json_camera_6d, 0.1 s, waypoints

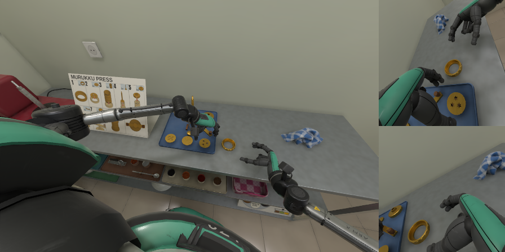R 266 116 559, -57 -16 80, 74 -53 42, 83, tips 15 -2 125, 24 96 125, 6 96 125, -10 40 66, -21 39 60. L 77 45 592, 2 65 76, -95 25 -18, 78, tips 14 0 125, 24 -93 125, 6 -93 125, -10 -40 66, -21 -39 59. Base. Head 23 46. Camera 559, -3 -65 -76
{"right": {"position": [0.266, 0.116, 0.559], "rotation": [-0.357, -0.836, -0.418, 0.737, -0.527, 0.423], "gripper": 0.083, "thumb": [0.015, -0.002, 0.125], "index": [0.024, 0.096, 0.125], "middle": [0.006, 0.096, 0.125], "ring": [-0.010, 0.040, 0.066], "little": [-0.021, 0.039, 0.060]}, "left": {"position": [0.077, 0.045, 0.592], "rotation": [0.302, 0.721, -0.623, -0.953, 0.246, -0.178], "gripper": 0.078, "thumb": [0.014, 0.000, 0.125], "index": [0.024, -0.093, 0.125], "middle": [0.006, -0.093, 0.125], "ring": [-0.010, -0.040, 0.066], "little": [-0.021, -0.039, 0.059]}, "base": [0.000, 0.000, 0.000], "head": [0.401, 0.800]}

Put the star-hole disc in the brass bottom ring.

{"right": {"position": [0.266, 0.116, 0.559], "rotation": [-0.357, -0.835, -0.418, 0.737, -0.527, 0.423], "gripper": 0.083, "thumb": [0.015, -0.002, 0.125], "index": [0.023, 0.096, 0.125], "middle": [0.006, 0.097, 0.125], "ring": [-0.010, 0.040, 0.064], "little": [-0.021, 0.039, 0.060]}, "left": {"position": [0.077, 0.055, 0.604], "rotation": [0.311, 0.715, -0.626, -0.950, 0.254, -0.182], "gripper": 0.070, "thumb": [0.015, -0.004, 0.125], "index": [0.024, -0.088, 0.125], "middle": [0.006, -0.088, 0.125], "ring": [-0.010, -0.040, 0.065], "little": [-0.021, -0.039, 0.059]}, "base": [0.000, -0.001, -0.001], "head": [0.396, 0.799]}
